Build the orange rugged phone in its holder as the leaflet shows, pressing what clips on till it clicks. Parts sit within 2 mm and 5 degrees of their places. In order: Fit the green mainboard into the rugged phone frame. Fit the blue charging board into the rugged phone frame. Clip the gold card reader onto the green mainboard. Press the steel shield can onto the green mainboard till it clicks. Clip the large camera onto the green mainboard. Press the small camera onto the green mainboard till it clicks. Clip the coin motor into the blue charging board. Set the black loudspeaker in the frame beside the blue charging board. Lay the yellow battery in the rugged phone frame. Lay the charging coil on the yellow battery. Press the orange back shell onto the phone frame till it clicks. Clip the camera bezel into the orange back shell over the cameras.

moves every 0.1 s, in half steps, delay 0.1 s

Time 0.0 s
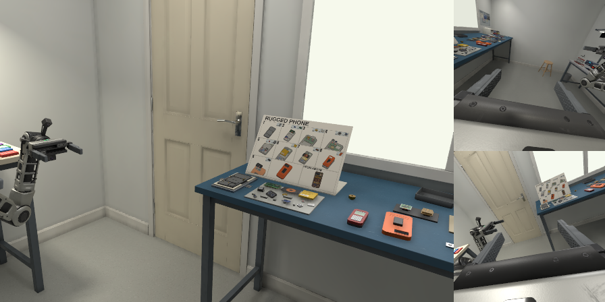C516 R382562408549507587585516450110e374626343 L371583511581507441441501419110e309648532

hold
R500496500 L500496500
R500488500e500488500 L500488500e500488500
R500478500e498478500 L500476500e500476498
R500466500e498468500 L500466500e498466498
R500456500e502456500 L500458500e500458502
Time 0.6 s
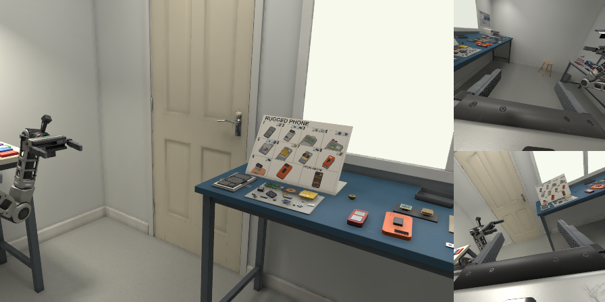C516 R382559408549507587585516450110e374623343 L371579511581507441441501419110e309645532

R500448500e506446499 L500450500e502450509
R500454500e504452499 L500452500e503454507
R500460500e500460500 L500460500e500460500
R500462500e498462500 L500462500e498462498
R500460500e500460500 L500460500e500460498
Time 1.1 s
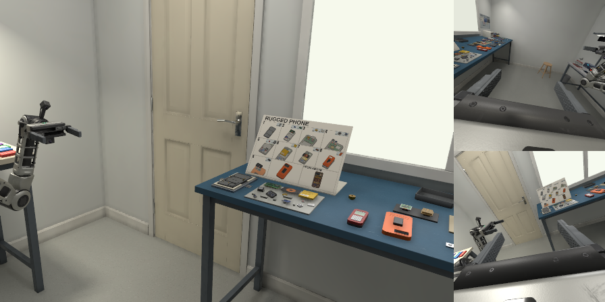C516 R382546408549507587585517450110e375610343 L371566511581507441441501419110e309632533

R500458500e500460500 L500458500e500460500
R500458500e500458500 L500458500e500458500
R498460500e500460500 L500460500e500460500
R500460500e500460500 L500460500e500460500
R500460500e500460500 L500460500e500460500
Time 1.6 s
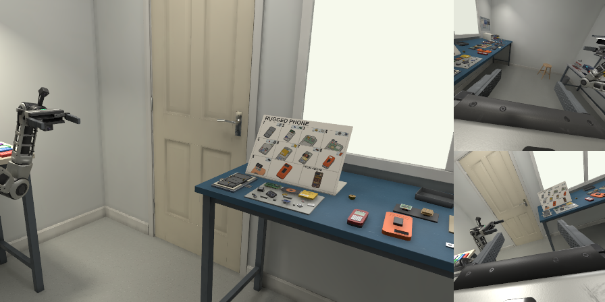C516 R382534408549507587585516450110e375599343 L371555511581507441441501419110e309621533

R500462500e500462500 L500462500e500462498
R500462500e500462500 L500462500e500462498
R500462500e500462500 L500462500e498462498
R500460500e500460500 L500460500e498460500
R500460500e500462500 L500462500e500462498
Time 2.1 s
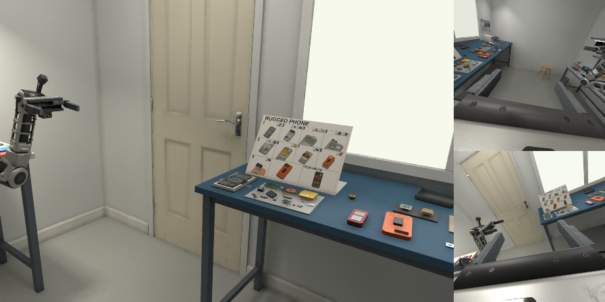C516 R382523408549507587585516450110e375588343 L371544511581507441441501419110e309610533

R500468500e496468501 L500468500e499466494
R500480500e494482501 L500478500e498476489
R500490500 L500490500e497488493
hold
hold
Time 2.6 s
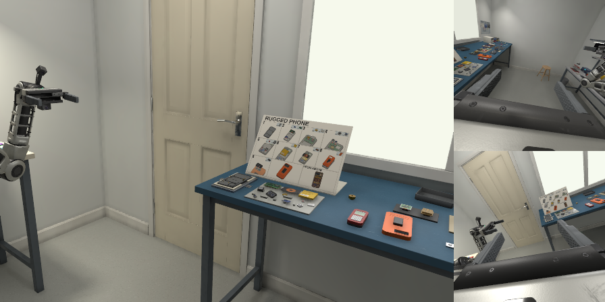C516 R382517408549507587585516450110e374581343 L371538511581507441441501419110e309602531

hold
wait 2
B507500492
B520500476
B532499462
R507502497 L507502495 B534499460
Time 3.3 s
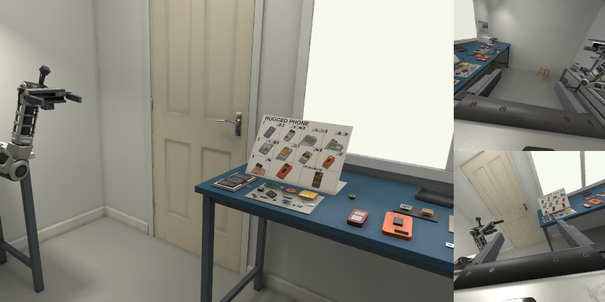C516 R386517404553507584583516446110e376581339 L380537508578507438437502422110e323602531

B524499471
L496498501 B511499488
R493498503 B509500499
L495498503 B520500502
B535500501
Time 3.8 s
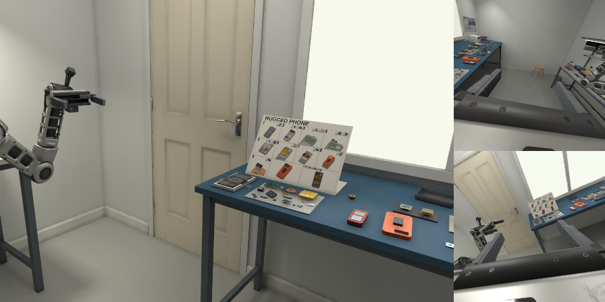C516 R394517398559507580579516441110e379581335 L396537501573507432432502427110e337602529

B547500500
B555500500
B559500500
B560500500
B558500500
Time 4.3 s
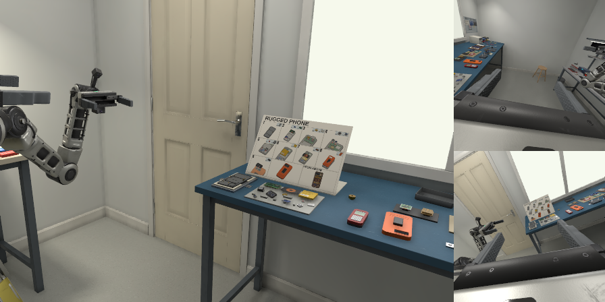C516 R421517397559507580579516441110e405581333 L422537501573507432432501427110e363602528

L500500500 B553500500
B544500500
B533500500
B520500500
B508500501
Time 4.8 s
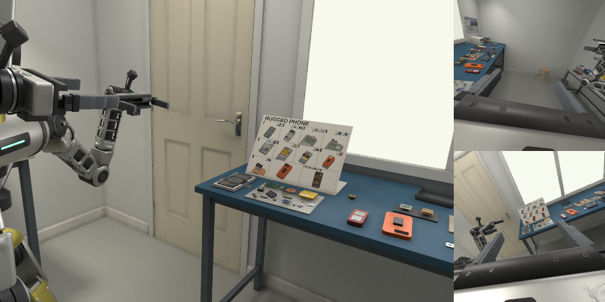C516 R449517395559507581579517441110e434581332 L451538499573507432432501427110e391602526

B504500505
B509500512
B517501521
R506500501 L504502501 B524501530
B531501538
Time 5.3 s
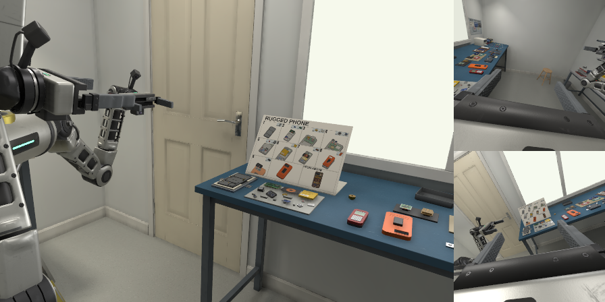C516 R454517398556507583581516444110e441581334 L452537502576507435435502424110e392602527

B537501545
B542502552
B547502558
L500500502 B551503564
R502502502 B555504569
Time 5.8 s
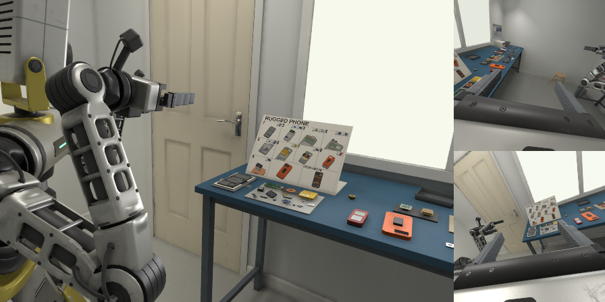C516 R481517418538507592591516462110e486581356 L457537519588507452452501412110e393602532

L500500502 B558504573
B561504576
B563504578
B564505580
B564505580
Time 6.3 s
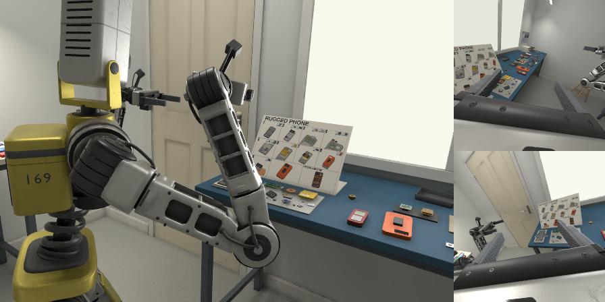C516 R507517451512507599598516487110e525581388 L458537542597507476476501403110e393602537

B564505580
B563505579
B561505577
B558504573
B555503569
